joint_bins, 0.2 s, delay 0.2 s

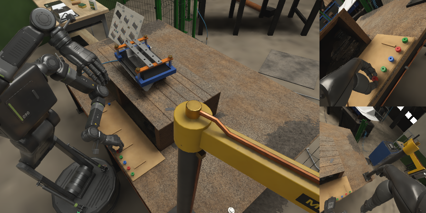R joints 130 2 -80 72 -90 101 -111, 431 71 638, 0 0 -100, 100 0 0, 96, tips 15 -12 123, 21 106 124, 4 106 125, -13 107 122, -28 104 102. L joints 29 25 -73 104 -1 -99 102, 369 111 26, 0 0 -100, -82 -57 0, 9, tips 16 -35 124, 24 -60 125, 5 -58 125, -9 -41 57, -21 -40 52. Torso joints 381. Base. Camera 885 -399 1090, -27 63 -73, 94 33 -5

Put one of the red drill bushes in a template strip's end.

128 128 128 128 128 128 128 255 128 128 128 128 128 128 128 128 128 128 128 128 128 128 128 133 138 128 145 135 124 123 0 128 128 128 128 128 128 128 128 128 128 127 128 128 128 128 128 128 128 128
